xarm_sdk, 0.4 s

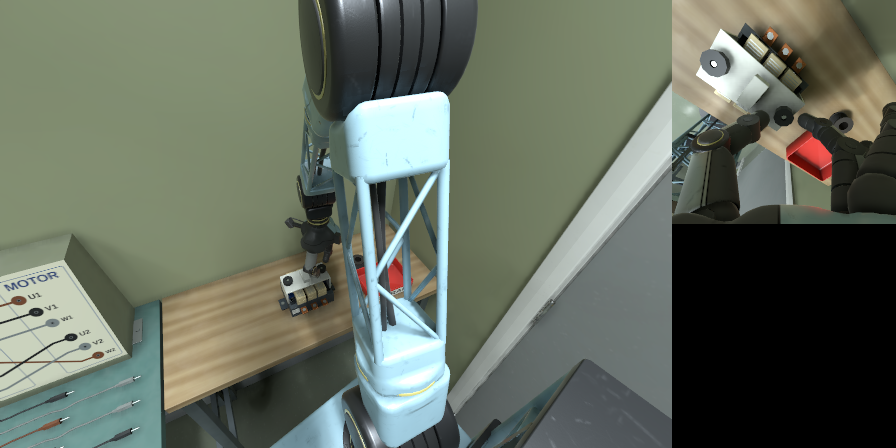R 500 -151 979, 2 -2 -100, 47 -88 2, 38, tips 0 -32 176, 30 124 157, 0 29 178, -30 119 162. Camera 8 154 1648, 61 -44 -66, -59 -81 0
arm.set_servo_cartesian([499.5, -151.1, 978.6, 178.6, -0.3, 27.7])
arm.set_gripper_position(214)
arm.move_thumb(0.0, -32.1, 175.9)
arm.move_index(30.3, 124.1, 157.0)
arm.move_middle(0.0, 29.5, 178.1)
arm.move_ring(-30.3, 119.3, 161.8)

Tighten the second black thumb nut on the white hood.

arm.set_servo_cartesian([499.2, -151.4, 974.5, 178.4, 0.2, 68.9])
arm.set_gripper_position(215)
arm.move_thumb(0.0, -32.0, 175.8)
arm.move_index(30.3, 123.9, 157.4)
arm.move_middle(0.0, 29.6, 178.1)
arm.move_ring(-30.3, 124.6, 157.3)
